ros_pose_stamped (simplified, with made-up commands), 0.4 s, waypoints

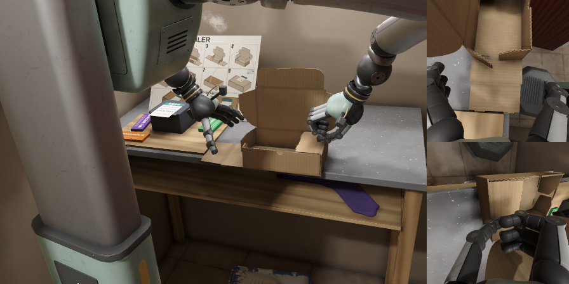R 470 -262 78, 2 50 -87, -20 85 49, 0, tips 0 5 142, 23 11 109, 0 11 108, -23 11 108. L 418 5 63, 12 -58 -81, -99 -16 -4, 126, tips 0 94 132, 23 -93 134, 0 -93 134, -23 -93 134. Base. Camera -510 -555 594, 75 49 -45, 51 -86 -9
right_pose: {position: {x: 0.4701, y: -0.2620, z: 0.0783}, orientation: {x: -0.097, y: 0.961, z: 0.257, w: 0.034}}
right_gripper: {position: 0.0000}
right_thumb: {thumb_x: 0.0000, thumb_y: 0.0055, thumb_z: 0.1423}
right_index: {index_x: 0.0230, index_y: 0.0109, index_z: 0.1086}
right_middle: {middle_x: 0.0000, middle_y: 0.0107, middle_z: 0.1080}
right_ring: {ring_x: -0.0230, ring_y: 0.0111, ring_z: 0.1083}
left_pose: {position: {x: 0.4182, y: 0.0049, z: 0.0626}, orientation: {x: 0.719, y: -0.621, z: 0.247, w: 0.189}}
left_gripper: {position: 0.1261}
left_thumb: {thumb_x: 0.0000, thumb_y: 0.0944, thumb_z: 0.1322}
left_index: {index_x: 0.0230, index_y: -0.0926, index_z: 0.1343}
left_middle: {middle_x: 0.0000, middle_y: -0.0930, middle_z: 0.1342}
left_ring: {ring_x: -0.0230, ring_y: -0.0928, ring_z: 0.1341}
base: {forward: 0.0000, left: 0.0000, turn_left: 0.000}

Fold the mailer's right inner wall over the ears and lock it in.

right_pose: {position: {x: 0.4691, y: -0.2628, z: 0.0691}, orientation: {x: -0.095, y: 0.962, z: 0.253, w: 0.033}}
right_gripper: {position: 0.0169}
right_thumb: {thumb_x: 0.0000, thumb_y: -0.0246, thumb_z: 0.1532}
right_index: {index_x: 0.0230, index_y: 0.0108, index_z: 0.1086}
right_middle: {middle_x: 0.0000, middle_y: 0.0108, middle_z: 0.1079}
right_ring: {ring_x: -0.0230, ring_y: 0.0109, ring_z: 0.1087}
left_pose: {position: {x: 0.3785, y: 0.0102, z: 0.0957}, orientation: {x: 0.678, y: -0.688, z: 0.234, w: 0.111}}
left_thumb: {thumb_x: 0.0000, thumb_y: 0.0949, thumb_z: 0.1320}
left_index: {index_x: 0.0230, index_y: -0.0934, index_z: 0.1347}
left_middle: {middle_x: 0.0000, middle_y: -0.0931, middle_z: 0.1341}
left_ring: {ring_x: -0.0230, ring_y: -0.0934, ring_z: 0.1336}
base: {forward: 0.0002, left: 0.0000, turn_left: 0.000}
